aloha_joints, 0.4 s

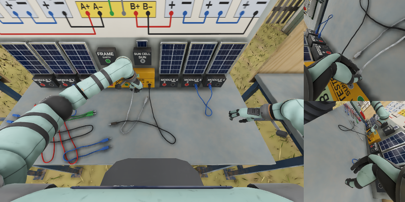R joints -9 62 2 104 111 -74 -46, 343 -409 89, 13 -6 -99, 42 91 0, 26, tips 13 20 105, 18 59 105, 4 59 105. L joints 53 26 -49 73 82 -88 -27, 534 102 81, 26 39 -88, 0 91 41, 8, tips 13 -28 105, 17 -49 106, 3 -49 105. Torso joints 391. Base. Head 0 54. Camera 73 -2 632, 57 0 -82, 0 -100 0
[0.931, 0.452, -0.860, 1.266, 1.429, -1.531, -0.463, 0.10, 0.013, -0.028, 0.105, 0.017, -0.049, 0.106, 0.003, -0.049, 0.105, -0.163, 1.083, 0.027, 1.809, 1.942, -1.293, -0.805, 0.33, 0.013, 0.020, 0.105, 0.018, 0.059, 0.105, 0.004, 0.059, 0.105, 0.391, 0.000, 0.000, 0.000, -0.001, 0.944]

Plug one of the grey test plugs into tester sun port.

[0.945, 0.436, -0.857, 1.226, 1.430, -1.522, -0.486, 0.00, 0.015, -0.042, 0.100, 0.017, -0.039, 0.102, 0.003, -0.045, 0.104, -0.163, 1.082, 0.027, 1.809, 1.942, -1.293, -0.805, 0.33, 0.013, 0.020, 0.104, 0.018, 0.059, 0.105, 0.005, 0.059, 0.105, 0.391, 0.000, 0.000, 0.000, -0.002, 0.944]
